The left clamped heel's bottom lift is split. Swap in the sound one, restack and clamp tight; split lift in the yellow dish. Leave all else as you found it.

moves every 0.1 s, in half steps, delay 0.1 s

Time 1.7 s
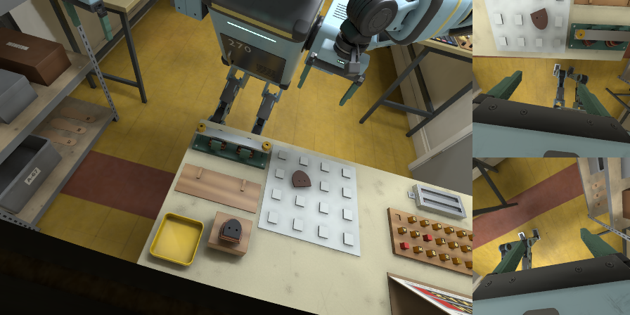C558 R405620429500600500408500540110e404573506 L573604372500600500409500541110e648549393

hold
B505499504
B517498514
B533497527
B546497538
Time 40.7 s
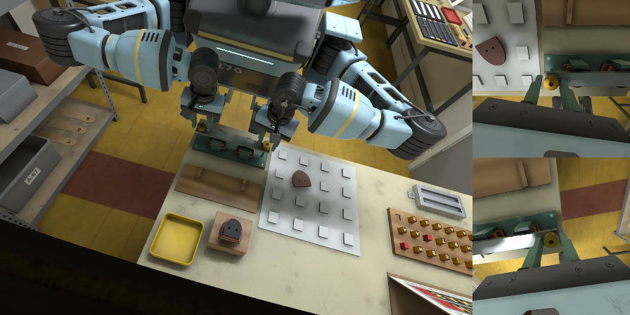C558 R494646367500600500404500527035e418590374 L545646355500600500416500555035e619595335

R500500500500618500500 L500500500502618500500
R500500500500618500500 L500498500502618500500e496502500
R500500500500620500500 L500500500502620500500
R500500500500620500500e502480504 L500502500502620500500
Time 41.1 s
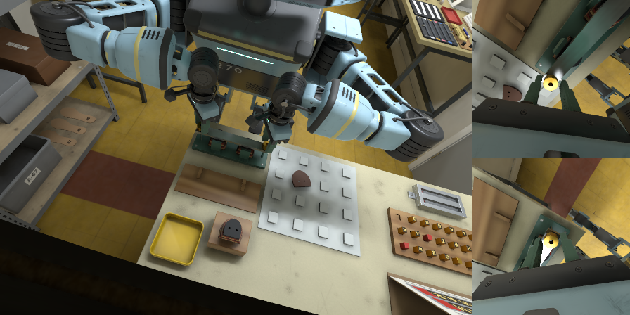C558 R494646367500600500461500592035e418587374 L545646355500600500491500600035e619597335

R500500500500618500500 L500502500502618498500e496506498
R500498500500618502500 L500498500502618500500
R500500500500618502500 L500498500502618500500
R500502500500618500500 L500502500502618500500
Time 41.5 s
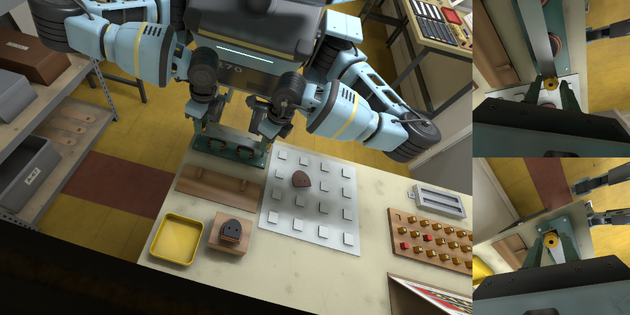C558 R494646367500600501547500588035e418582375 L545646355500600500572500570035e619598335

R500500498498618500500 L500500500502618500500
R500500500498618500500e500480504 L500500500502618500500e500506498
R500500500500616500500 L500500500502618500500
R500498500500618500500 L500500500502618500500
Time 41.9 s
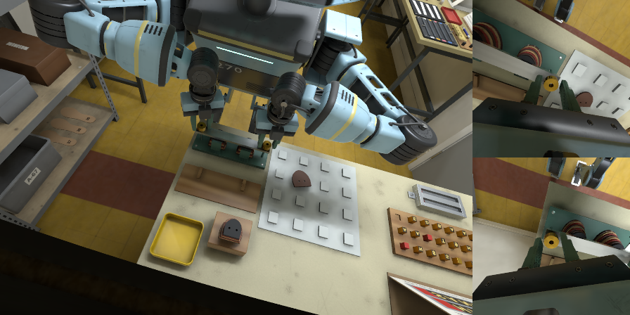C558 R494647367500600500598500519035e419580376 L545646355500600500599500488035e619601335

R500500500500618502500e506478504 L500500500502618500500e498500502
R500500500500618500500 L500500500502618500500
R500500500500618500500 L500500500502618500500
R500500500500610500481e506476506 L500500500502610500481
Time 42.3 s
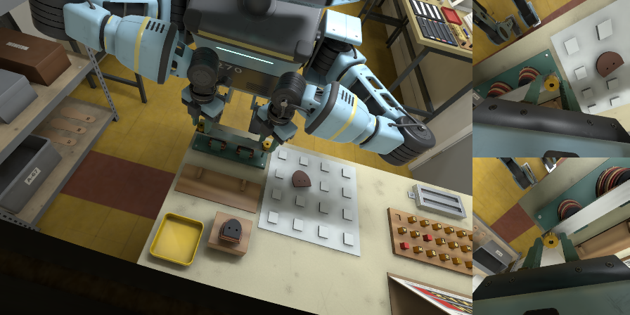C558 R494647367500600500576500435035e420575376 L545646355500600500553500415035e619602335

R500500500500570500500 L500500500502570500500
R500498500500524500500 L500500500500524500500
hold
R500498500500492500500 L500500502500492500500
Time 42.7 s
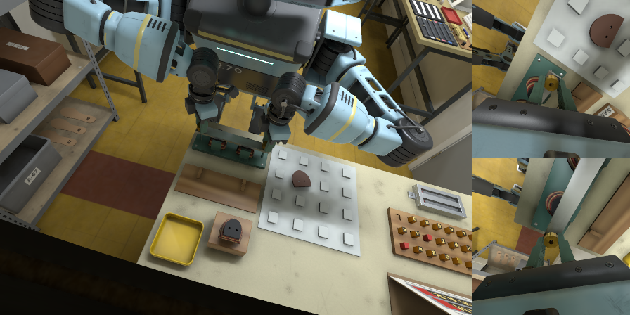C558 R494647367500600500543500410026e420572377 L545646354500600500513500401025e618603334

R500498500500450500500 L500500502500450500500
R500498500500406500500 L500500502498404500500e500490500
R500498500500386500500 L500500502498384500500
R500498500500382500500 L500500502498380500500
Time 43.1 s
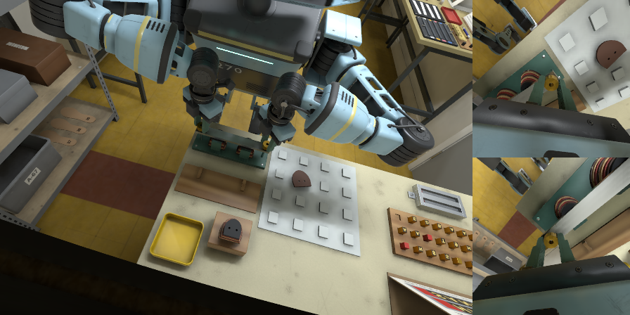C558 R494647367500600500580500440026e420574377 L545646354500600500557500418025e619603335

R500498500500382500500e498516496 L500500502496380500500e500490500
R500498502500382500500 L500500502496380500500
R500498502500382500500 L500500502498380500500
R500498502502382500500e500518498 L500500502498382498500e496486500
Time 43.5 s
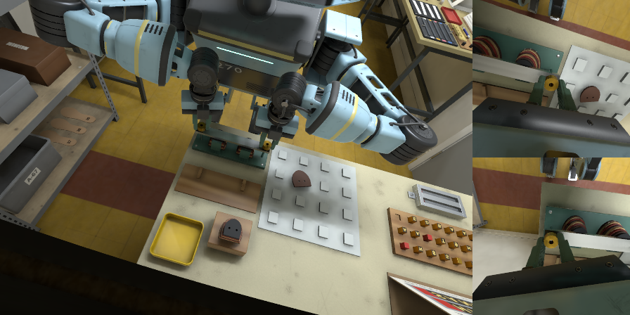C558 R494647367500600500597500524026e419579376 L545646354500600500600500493025e619601335

R500498502500382500500 L500500502498382498500
R500498502500382500500e496512498 L500500502498382500500
R498500502502382500500 L500500502498380500500
R498500500502382500500 L500500502498380500500
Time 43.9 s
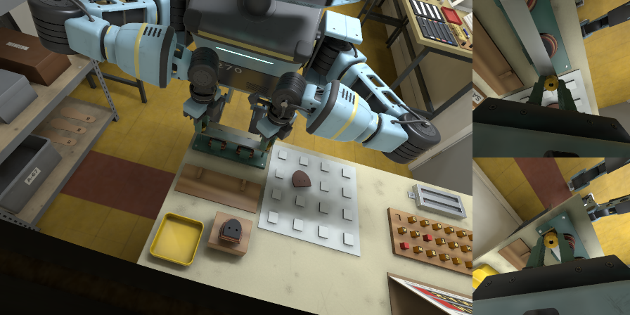C558 R495647367500600500542500591026e418583375 L545646354500600500568500573025e619599335

R498500500502382500500e496512498 L500500502498382500500e504492500
R498500500500382500500 L500500502498382500500
R498500500500380500500 L500500502498380500500e500484502
R498500500502380500500 L500500502498380500500
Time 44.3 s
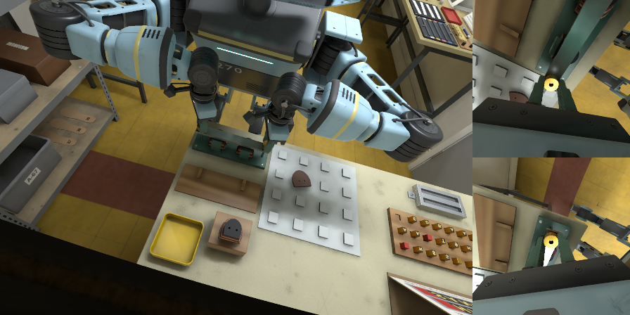C558 R495646367500600500456500590026e418586375 L545646354500600500485500599025e619598335

R498500500500382500500 L500500502496382498500
R498500500500382500500e500512498 L500500502496382498500
R500500500500380500500 L500500502498382500500e500486502
R500500500500382500500 L500500502498380500500
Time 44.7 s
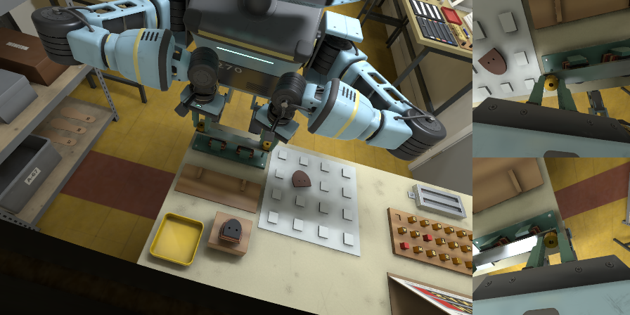C558 R494646367500600500402500522026e417589374 L545646354500600500414500550025e619596335

R500500500500382500500 L500500502498382500500
R500500500500382500500 L500500502498382500500
R500500500502382500500 L500500502498382500500e502490500
R500498500502390500500e500508498 L500498502498390500500
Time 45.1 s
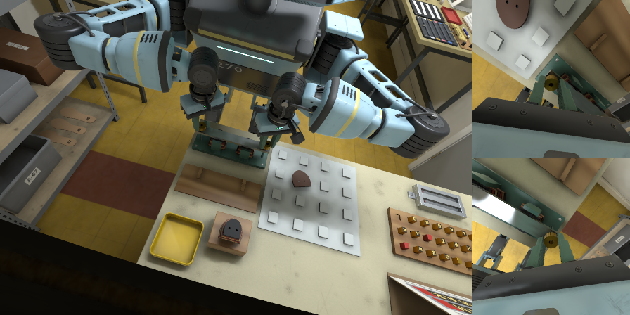C558 R494646367500600500422500438026e417592374 L545646354500600500407500464025e620594335

R500496502500430500500 L500496502498430500500
R500494500 L500494502500476500500
R500498502500496500500
L500498498500500500500
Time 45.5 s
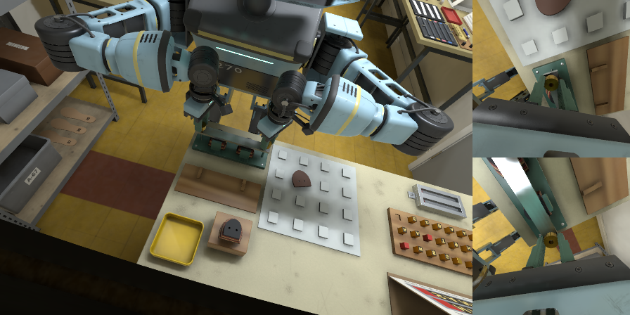C558 R494646367500600500454500411026e418593374 L545645355500600500429500429025e620591336

hold
hold
R500494498500506500500 L500494498500504500500
R500490494500516500500 L498490494500512500500
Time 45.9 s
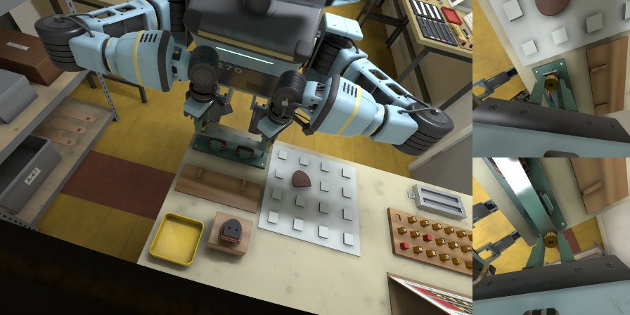C558 R494645367500600500454500411026e418593374 L545645355500600500429500430025e620591336

R495492476500532500500 L495492478500524500500
R492496456500546500500 L490496459500536500500
R486500433500554500500e496498502 L482500435500542500500
R483504417500554500500e500496500 L477504417500542500500
